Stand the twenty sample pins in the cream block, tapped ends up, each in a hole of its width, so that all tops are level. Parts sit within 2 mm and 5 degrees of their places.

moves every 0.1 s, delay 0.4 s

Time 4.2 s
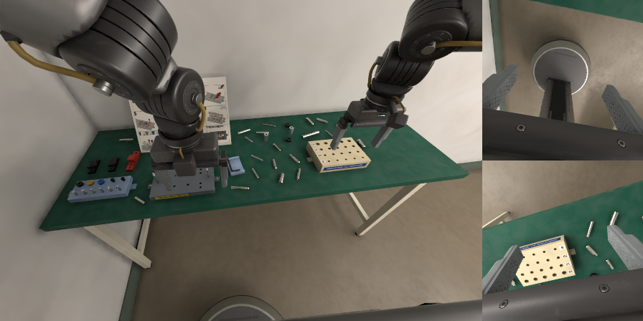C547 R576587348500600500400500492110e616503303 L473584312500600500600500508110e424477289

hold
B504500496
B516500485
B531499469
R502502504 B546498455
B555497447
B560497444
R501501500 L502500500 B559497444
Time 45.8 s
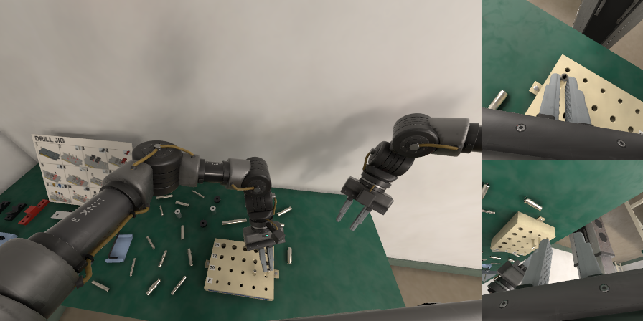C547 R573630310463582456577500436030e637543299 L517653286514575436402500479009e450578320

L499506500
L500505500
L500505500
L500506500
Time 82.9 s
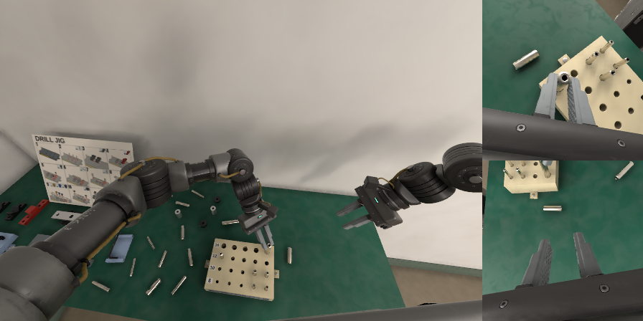C547 R572630313442582495492500600030e652553272 L519657303535575444416500446015e441589318

L500505500
L500506500
L500506500
L500506500
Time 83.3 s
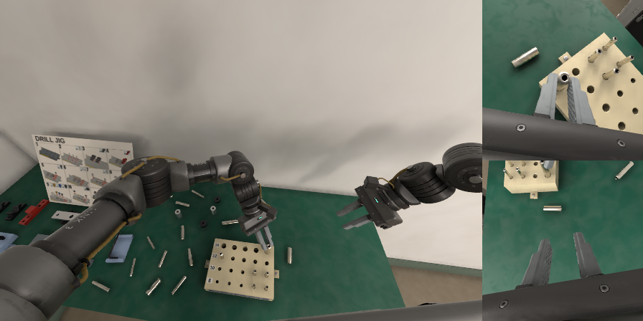C547 R572630313443582495492500600030e652553272 L519659303535575444416500446015e441588318

L500506500
L500506500
L500505500
L500503500
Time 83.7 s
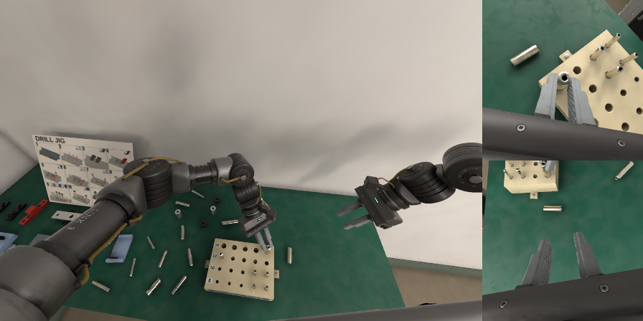C547 R572630313443582495492500600030e652553272 L519662303535575444416500446015e442589318

hold
hold
L500500500
hold
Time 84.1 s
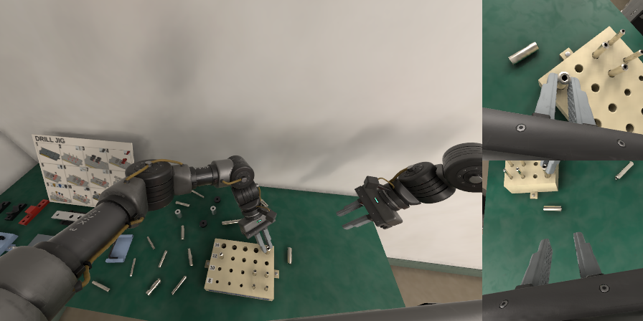C547 R572630313443582495492500600030e652553272 L519664303535575444416500446015e443590317

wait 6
L500500500500500500510
L500500500500500500507
hold
hold
hold
L498493502
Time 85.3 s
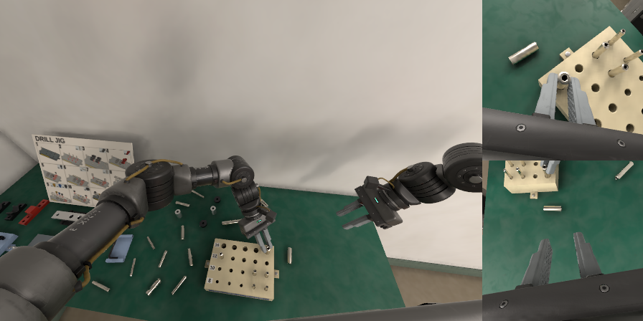C547 R572630313442582495492500600030e652553272 L519664303535575444416500446015e443590317

L496484505
L490479508498495504500
L483482507494490509500e484486506
L474487507489480516500e478484508
L468492507484471524510e476486506
L465497507480465529500e477489504
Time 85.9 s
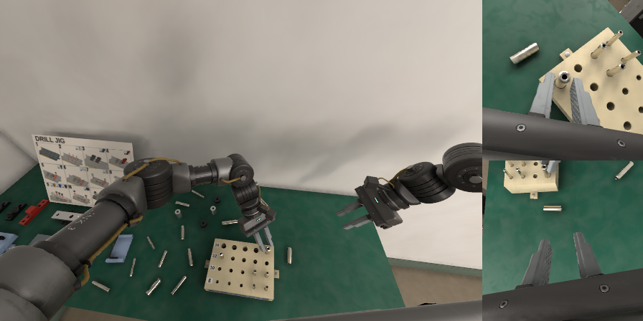C547 R572630313442582495492500600030e651553272 L519661304535575444416500446022e442588318

L465500505479464531500e480492503
L464503506479463532500e481492503
L465505505480464533500e482492501
L464505506480464534500e485492501
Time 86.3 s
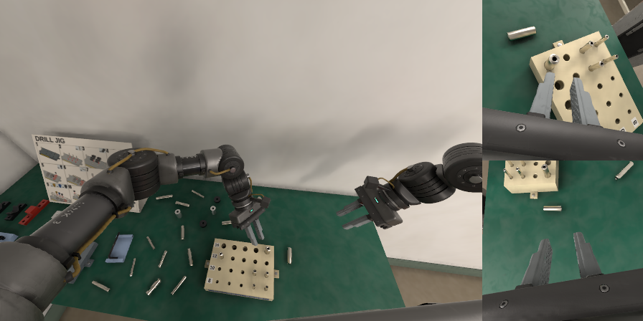C547 R572630313442582495492500600030e651553272 L510656307534575443434476429022e433583320

L463506505480464534500e484495500
L462507505481464534500e485497501
L462509505481465535500e488494500
L461509506482466535500e491492502
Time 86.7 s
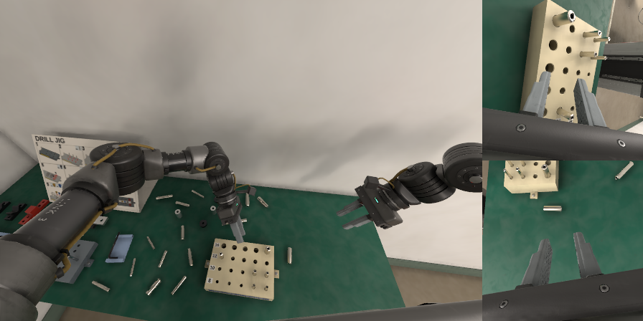C547 R572630313442582495492500600030e652553272 L498656309532572439484441421032e426580321

L460509506482466535500e490495500
L457509506482466536500e491497499
L454510506483466537500e493498501
L453511507484469535500e496499500
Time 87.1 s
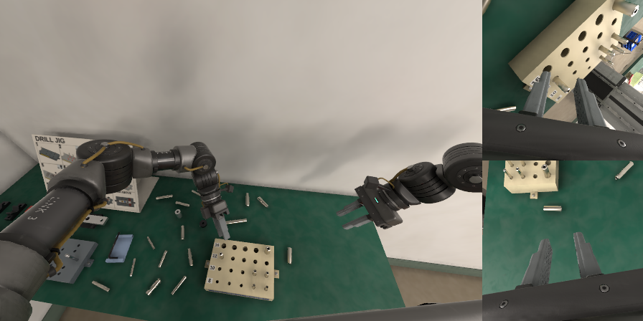C547 R572630313442582495492500600030e652553272 L481659311530570435557432454032e420578321

L452510507486473532500
L459508507490481522500
L469505506495490512500
L481503503
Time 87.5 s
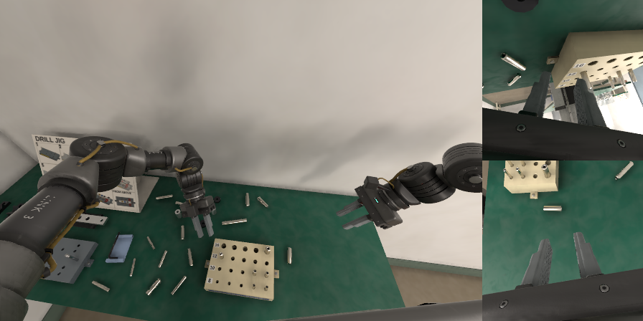C547 R572630313442582495492500600030e651553272 L464663314527567431594465504032e416576321

hold
hold
hold
hold
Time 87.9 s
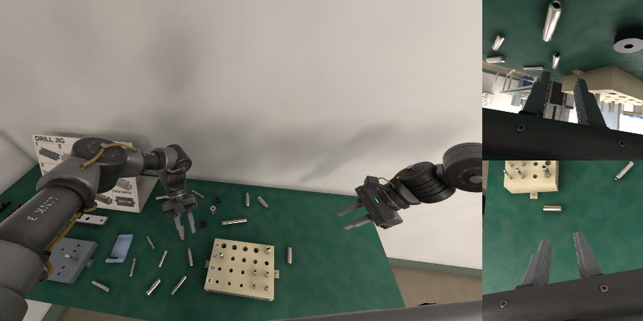C547 R572630313443582495492500600030e652553272 L448666317526565429594499534032e415577321

L504512487500500500492
L508522475500499500500
L509526470
L507521477
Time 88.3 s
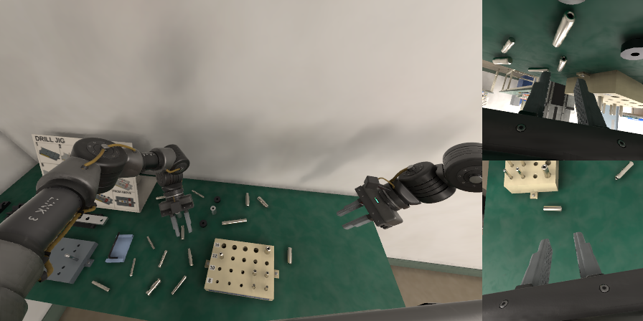C547 R572630313442582495492500600030e652553272 L446666317526566429594500534032e415577321

L506515484
L504510490
L502504495
L500502498500500500476
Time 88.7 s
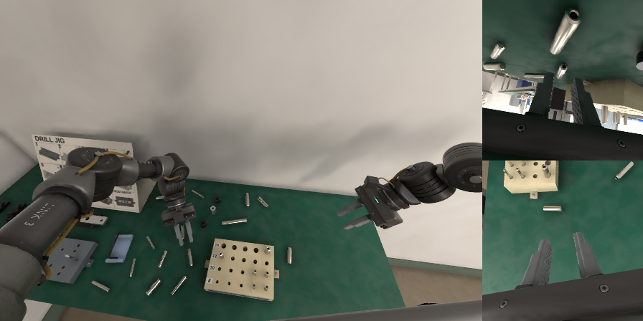C547 R572630313442582495492500600030e652553272 L448673310526565429594500534024e410583318

hold
hold
L500500500
hold
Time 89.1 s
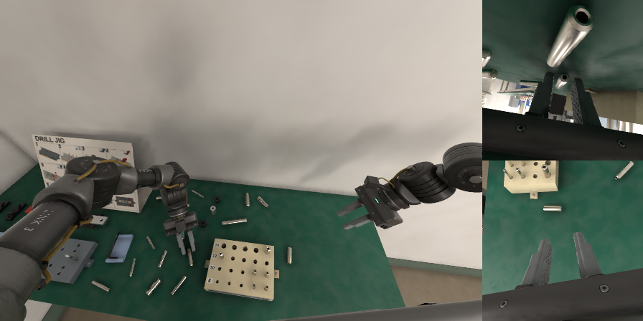C547 R572630313442582495492500600030e651553272 L450677305526566429594500534024e409587316

hold
hold
hold
L502486499
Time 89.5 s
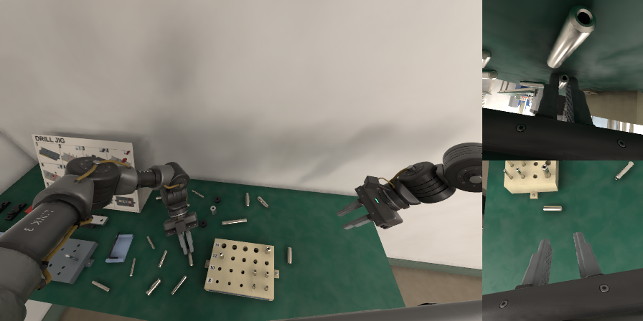C547 R572630313443582495492500600030e652553272 L450678305526565429594500534011e409587316

L505471498502501498500
L513455497509506488500e461470497
L520449494517513477500
L525451494524518469500
L528459494529522466500
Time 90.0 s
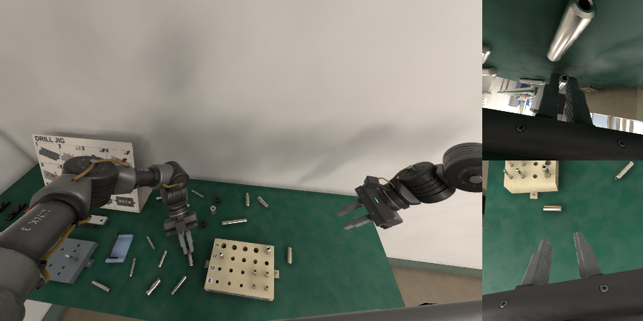C547 R572630313442582495492500600030e652553272 L450676304526565429594500534011e408586316

L529469495532524466500
L529476495533525469500
L528482495535526472500e483494491
L528485495537526475500
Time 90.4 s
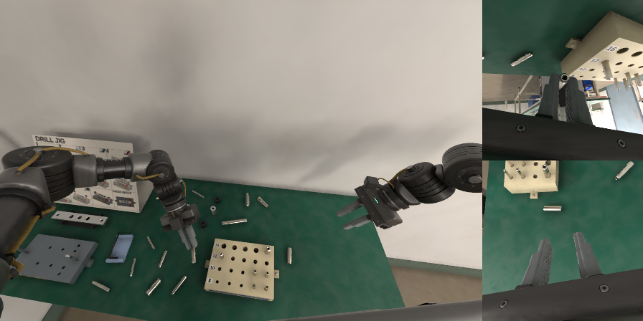C547 R572630313442582495492500600030e652553272 L459657303535573441593465512011e391575313

L527490495539526478500
L528493496540526480500
L527498496541527484500
L527503495542526487500
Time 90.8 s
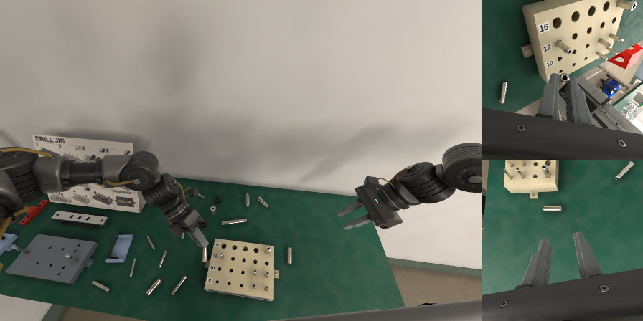C547 R572630313442582495492500600030e652553272 L470647301549578462567438458011e381571308

L526511495540524490500e507529494
L524518495534519493500e508534492
L516522496521512497500
L509522497509505499500
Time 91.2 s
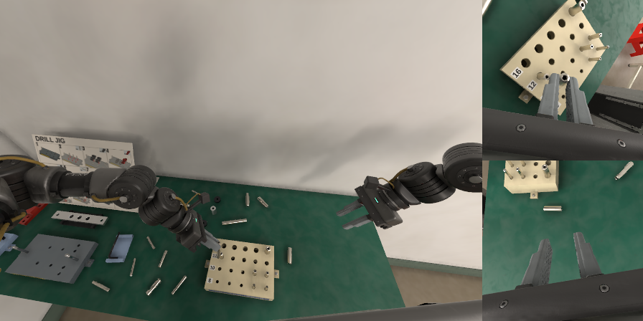C547 R572630313443582495492500600030e652553272 L481645299560579487528463411011e379575306

L503515499
hold
hold
hold
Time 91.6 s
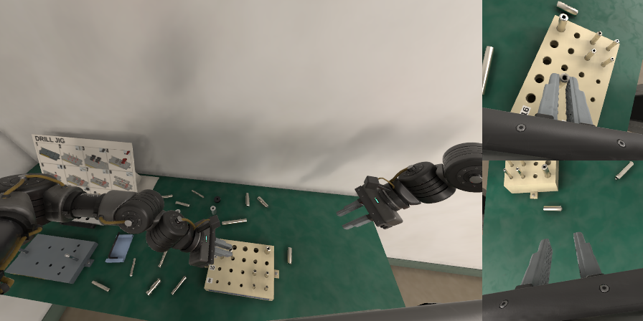C547 R572630313443582495492500600030e652553272 L489652298565576503505500400011e381586303

hold
L500502500499500499500
L500504500
L500506500
L500505499
L500506499
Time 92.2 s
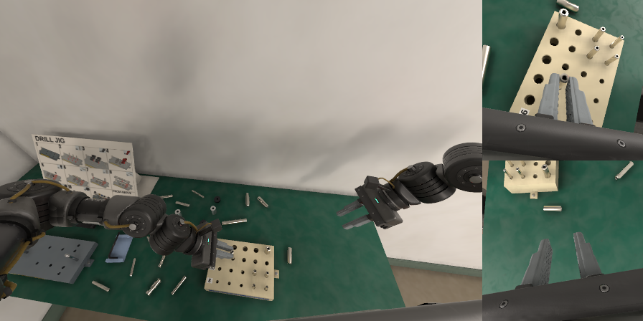C547 R572630313442582495492500600030e652553272 L489655297565576503505500400011e382590302

L500505500
L500506500
L500505500
L500505500
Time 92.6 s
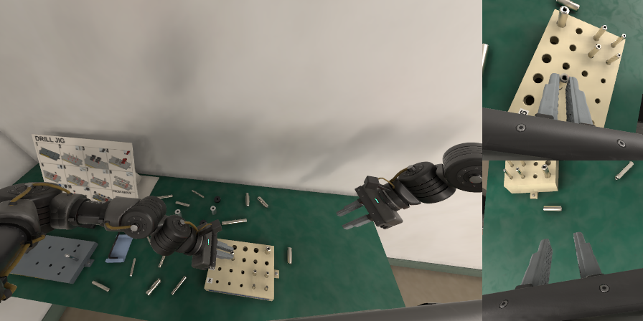C547 R572630313443582495492500600030e652553272 L489656297566575502505499400011e382591301

L500505500
L500506500
L500506500
L500505500
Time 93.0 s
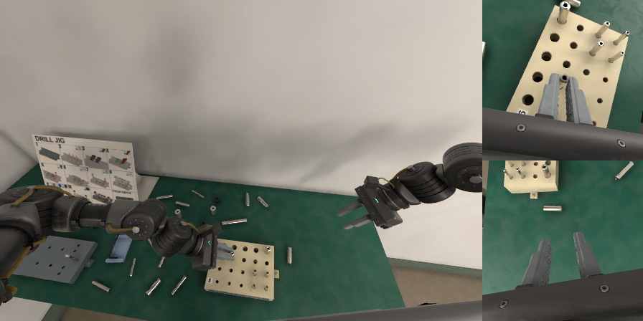C547 R572630313443582495492500600030e652553272 L489659297566575502505499400011e382593300

L500505500
L500505500
L500505500
L500503500
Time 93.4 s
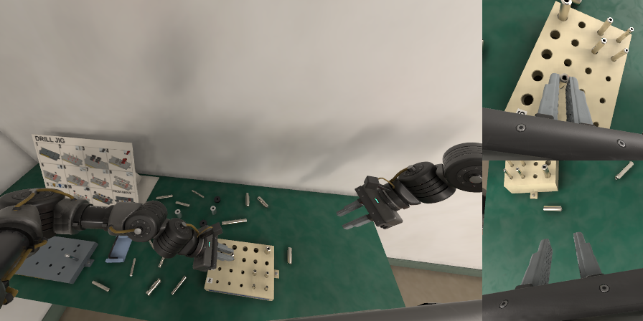C547 R572630313443582495492500600030e652553272 L489661298566575502505499400011e382594299

hold
hold
L500501500500500500510
L500501500500500500507
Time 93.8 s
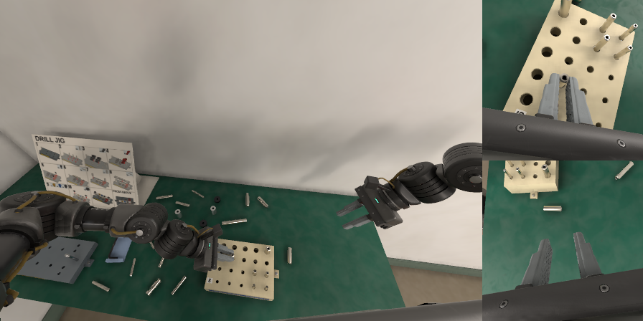C547 R572630313443582495492500600030e652553272 L489663297566575502505499400011e382596298

hold
hold
L497494499
L494484499
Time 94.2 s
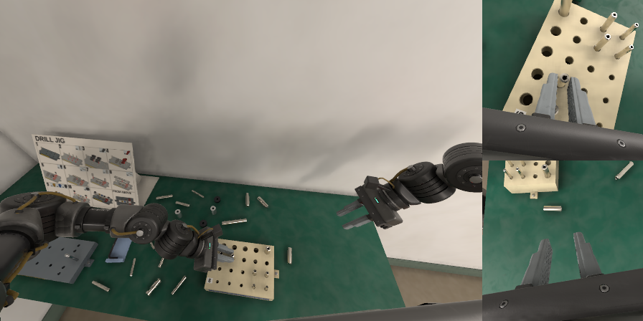C547 R572630313442582495492500600030e652553272 L489663298566575502505499400020e382596298

L489478503497497501500
L484479507491494503500
L478486514482488506500
L472492519472480511500e500464517
L468498523466474515514e505465518
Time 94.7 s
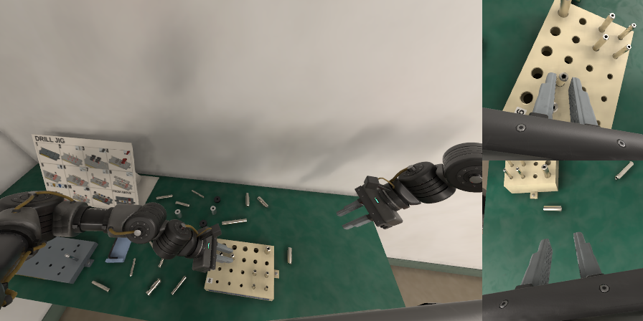C547 R572630313442582495492500600030e652553272 L488661297566575502505499400018e381594298

L467502524464472518500e508471517
L467505524466470520500e513479516
L466507525467469523500e518484517
L466509525470469524500e521486517
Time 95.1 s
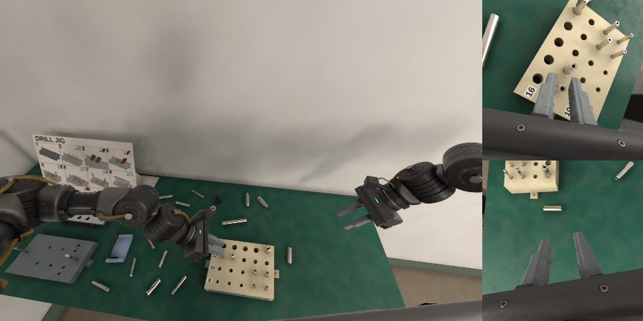C547 R572630313442582495492500600030e652553272 L482655301562579497517483403018e378583302

L465510526472469526500
L464510528475469528500
L462511530477469531500
L461511531480471530500e544490520
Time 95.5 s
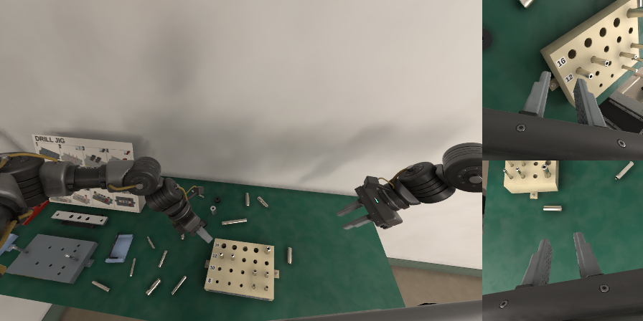C547 R572630313443582495492500600030e652553272 L467656311544587477563452439032e382574309

L461511531484474528500e550488522
L466508528490481522500e544490516
L474505523495490513500e533496510
L483502514499497505500
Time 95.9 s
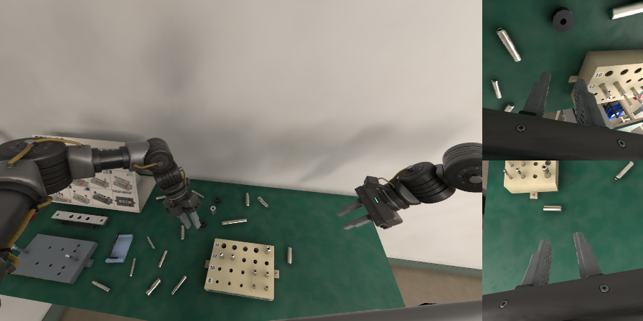C547 R572630313443582495492500600030e652553272 L453660322525588459595469490032e394571315

L491501507500500502500
hold
L500501500
hold
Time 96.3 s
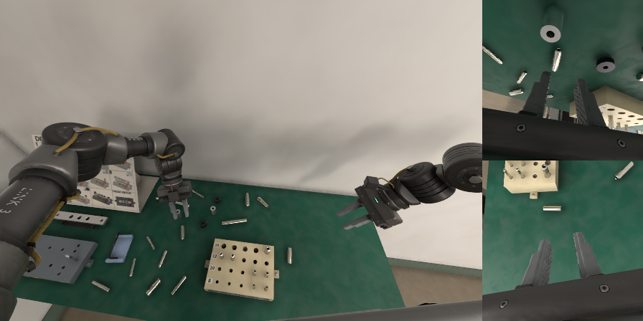C547 R572630313442582495492500600030e651553272 L440663333512585449598498520032e410567322

hold
hold
L501515490500500500492
L503529482
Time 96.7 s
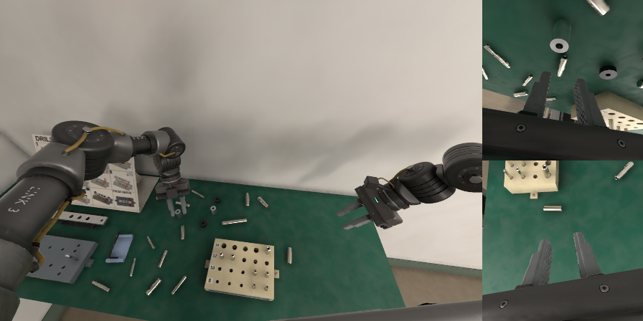C547 R572630313443582495492500600030e652553272 L438664335510586449598500521032e412567322

L503534478
L503527484
L502520488
L502513492
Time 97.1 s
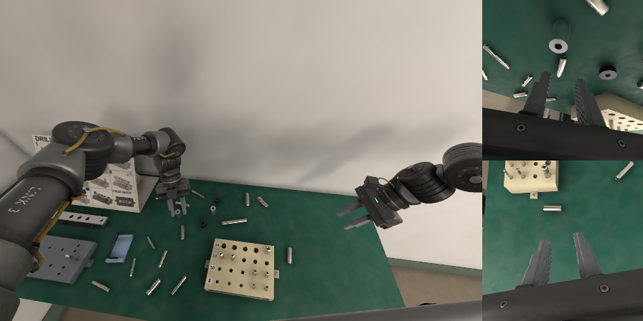C547 R572630313442582495492500600030e651553272 L438665334510586450598500520032e412568322

L501506497
L500502499500500500476
L500501500
hold
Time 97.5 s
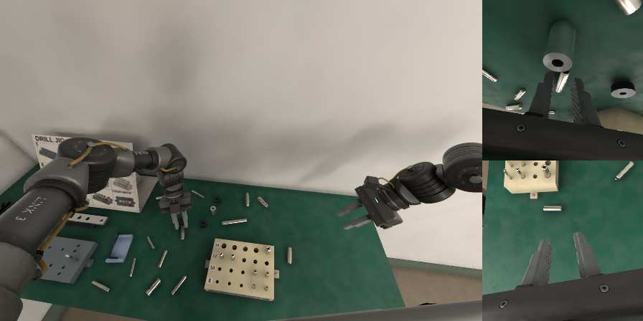C547 R572630313443582495492500600030e652553272 L439677327510585449598500520024e410577320

hold
hold
hold
hold
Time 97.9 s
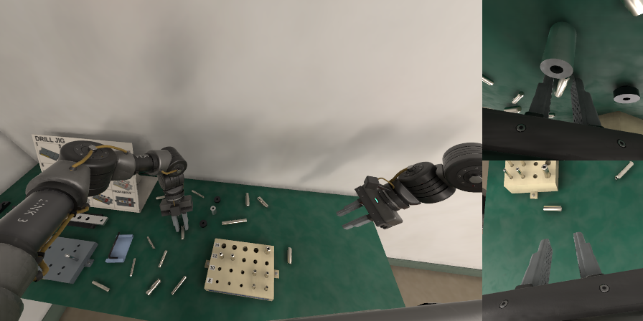C547 R572630313442582495492500600030e652553272 L439678326510586449598500520024e410578319

hold
L502486498
L506470496500501498500
L513452494500509492500e481465502
L521445489500519484500
L528445486500529476500
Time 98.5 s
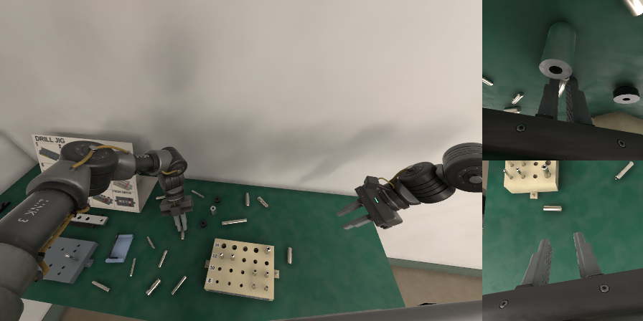C547 R572630313443582495492500600030e652553272 L439679326510586449598500520011e410578319

L533452483500535470500
L535461482501538466500
L536468482503539463500
L535476483504538462500e505488503
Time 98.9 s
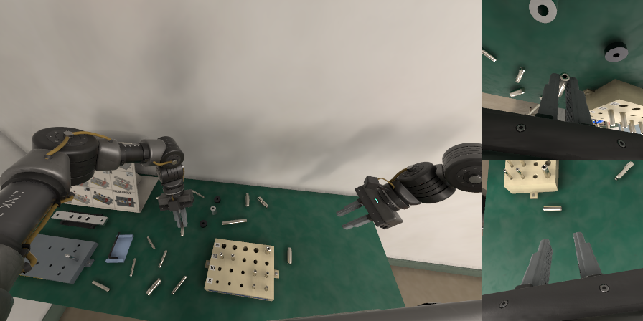C547 R572630313443582495492500600030e652553272 L444663324513585449599490509011e404567320

L535480483505537462500
L534485483507535462500
L535488483508534461500
L534493483509533460500
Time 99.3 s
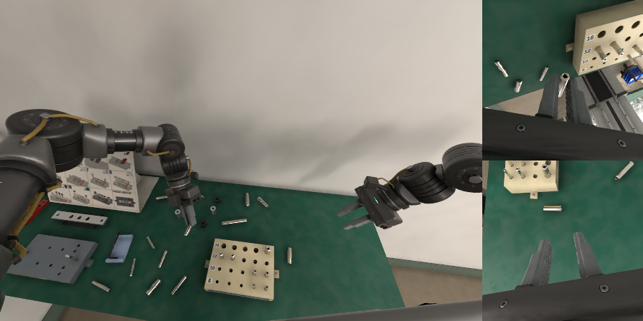C547 R572630313442582495492500600030e651553272 L457647317521579442578451462011e402558321

L534496483510532459500
L533500483511530459500
L534504483513529458500e512510502
L534510483514527458500
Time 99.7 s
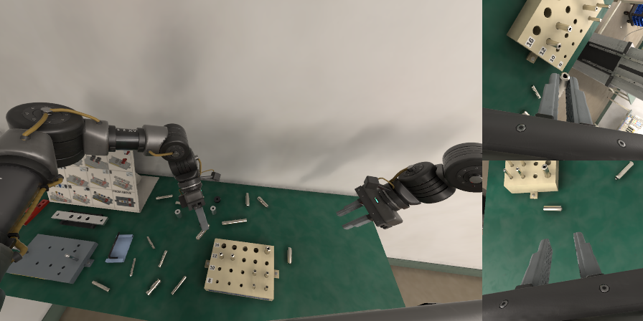C547 R572630313442582495492500600030e651553272 L469640311529572437526430433011e405556322

L534517484514525459500
L532527485512521465500
L527535487510515474500
L517533492506507486500
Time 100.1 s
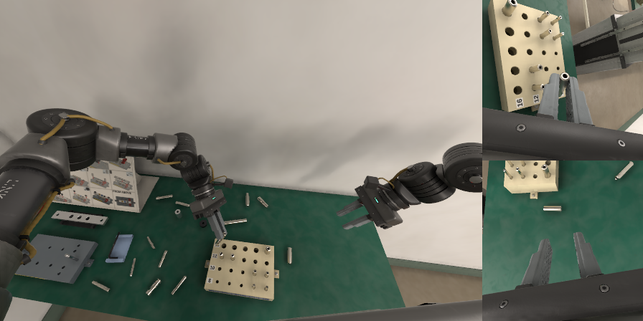C547 R572630313443582495492500600030e652553272 L485640303539561431450451429011e410560323

L508526496503502494500
L501515499501500499500
hold
L500501500
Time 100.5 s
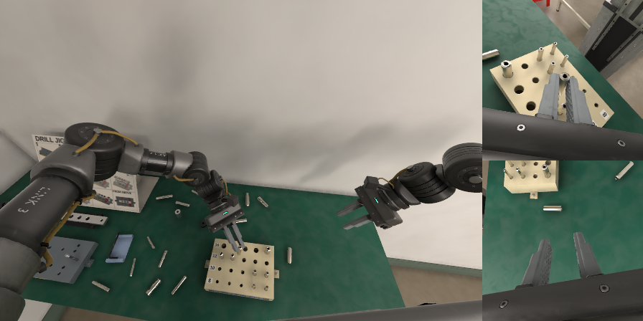C547 R572630313443582495492500600030e652553272 L497649297545552427417494444011e418570323

hold
hold
L500501499
L500503499
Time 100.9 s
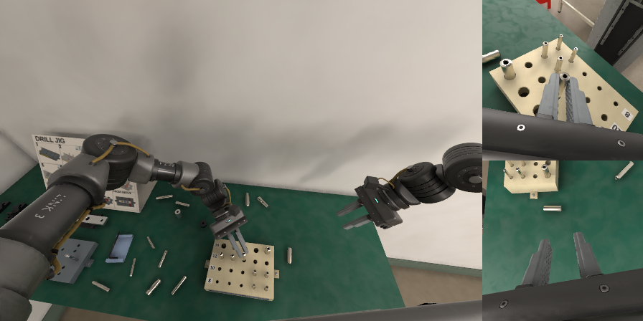C547 R572630313443582495492500600030e652553272 L499656297547551428416500446011e421576322

L500505499
L500505500
L500505500
L500505500
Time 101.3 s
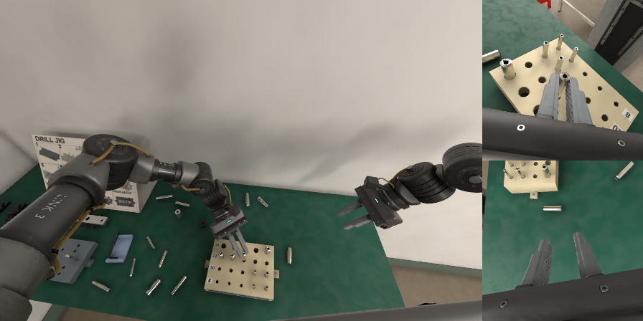C547 R572630313442582495492500600030e651553272 L499657296546552428416500446011e421576322

L500506499
L500506499
L500506500
L500507500
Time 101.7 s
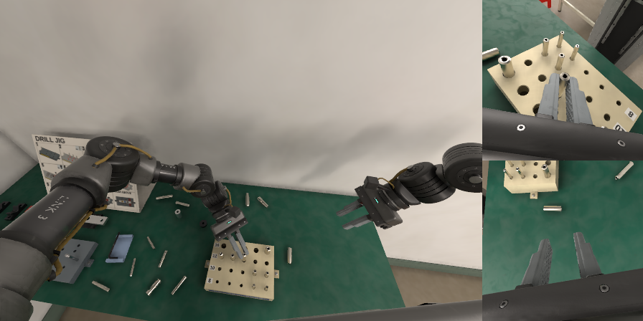C547 R572630313443582495492500600030e652553272 L500658296546551428416500446011e422577322

L500506500
L500506500
L500505500
L500505500
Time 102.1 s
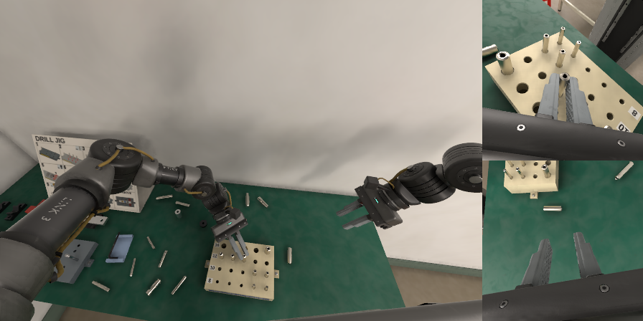C547 R572630313443582495492500600030e652553272 L500661296546552428416500446011e423579321

L500504500
hold
hold
R500500500500500500506 L500501500500500501510
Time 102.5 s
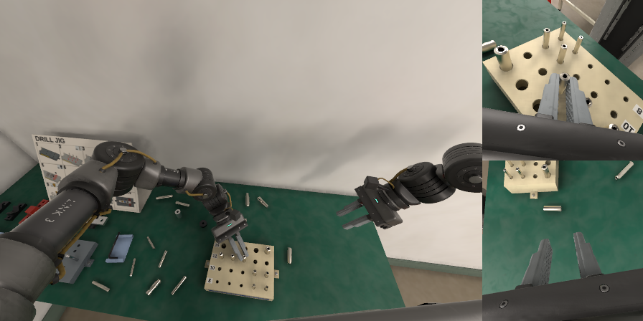C547 R572630313443582495492500600030e652553272 L500663296546551428416500446011e424580321

L500501500500500501507
hold
hold
R498501501 L499498500
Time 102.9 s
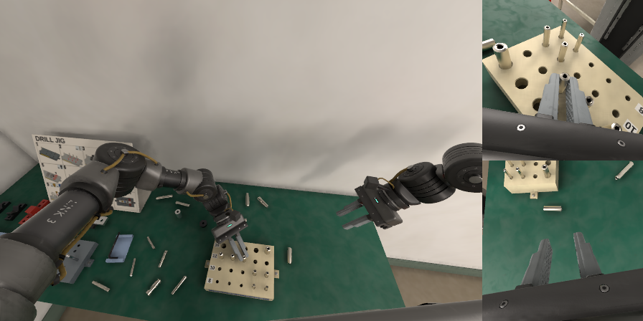C547 R572630313443582495492500600030e652553272 L500664296546551428416500446011e425581321

R490508506501501500500 L497491503
R480518512501505500500 L493483508501500499500
R469528522502515500500 L485477509505502495500
R461535529503527501500 L476476507510505490500
